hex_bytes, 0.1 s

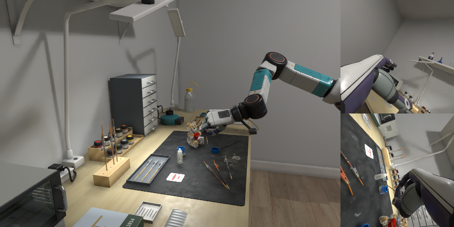R 128 341 959, -46 76 46, -88 -34 -32, 0, tips 17 41 102, 20 51 102, 7 33 70, -8 29 64, -17 31 57. L 466 87 599, -84 11 53, 53 41 74, 93, tips 15 10 122, 21 -103 119, 4 -105 123, -13 -106 119, -28 -101 98. Camera 440, -1 25 97, 100 3 0

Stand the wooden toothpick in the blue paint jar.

7E584A82A7947DD739FFF8008008008008008008008008008008008008008008008017FF8087FF800800000800800800800800800800800800800800800800800800
